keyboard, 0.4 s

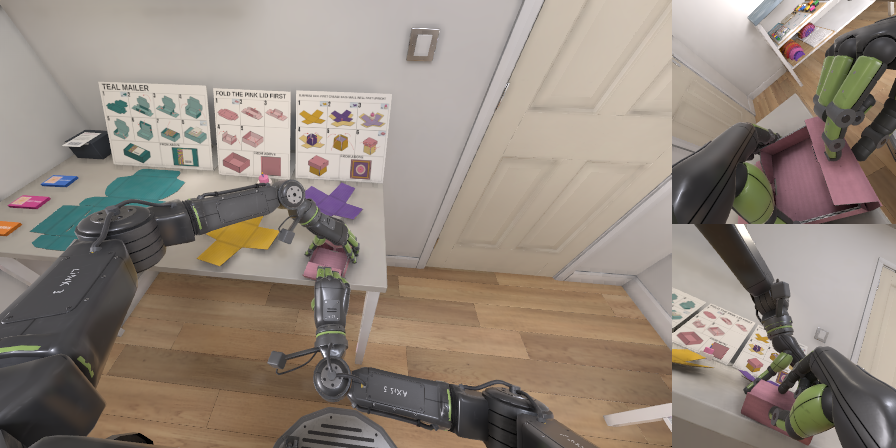R -40 532 331, -17 52 84, 13 -83 55, 8, tips 15 30 125, 15 64 125, 6 43 74, -10 40 66, -22 39 59. L -8 557 413, 0 100 -1, -99 0 10, 96, tips 15 23 117, 21 -106 124, 4 -101 126, -12 -101 122, -28 -98 105. Base. Head 6 46. Camera 1372, 0 72 69, 100 0 0

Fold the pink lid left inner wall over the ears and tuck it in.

R> d3 f8 w11 k21 j5 x1 L> x2 thumb 1 -1 0 index 1 1 0 middle 0 3 0
